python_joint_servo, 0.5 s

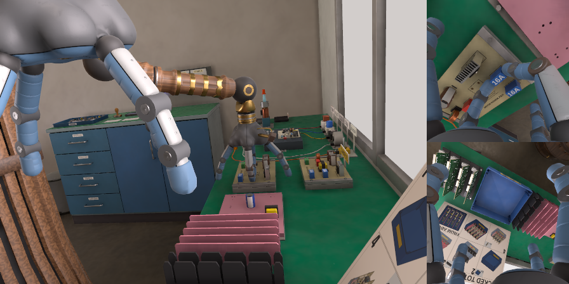R joints 42 51 -79 89 50 -98 -50, 709 -209 339, 0 0 -100, 0 100 0, 195, tips 0 -110 179, 109 0 179, 0 109 179, -109 0 179. L joints -17 24 70 66 -23 -76 62, 569 490 46, 0 0 -100, 31 -95 0, 26, tips 0 23 177, 115 0 177, 0 -23 177, -116 0 177. Torso joints 666. Base. Camera 973 -407 428, -50 83 -25, 87 48 -13
right.servo_j([0.741, 0.885, -1.374, 1.560, 0.872, -1.714, -0.876])
right.gripper.move(0.195)
right.move_thumb(0.000, -0.110, 0.179)
right.move_index(0.109, 0.000, 0.179)
right.move_middle(0.000, 0.109, 0.179)
right.move_ring(-0.109, 0.000, 0.179)
left.servo_j([-0.290, 0.425, 1.225, 1.156, -0.404, -1.329, 1.082])
left.gripper.move(0.026)
left.move_thumb(0.000, 0.023, 0.177)
left.move_index(0.115, 0.000, 0.177)
left.move_middle(0.000, -0.023, 0.177)
left.move_ring(-0.116, 0.000, 0.177)
torso.move(0.666)
base.move(0.000, 0.000, 0.000)

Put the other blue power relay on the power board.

left.servo_j([-0.325, 0.415, 1.230, 1.216, -0.392, -1.378, 1.088])
left.gripper.move(0.024)
left.move_thumb(0.000, 0.021, 0.176)
left.move_index(0.117, 0.000, 0.176)
left.move_middle(-0.001, -0.022, 0.177)
left.move_ring(-0.118, 0.000, 0.176)
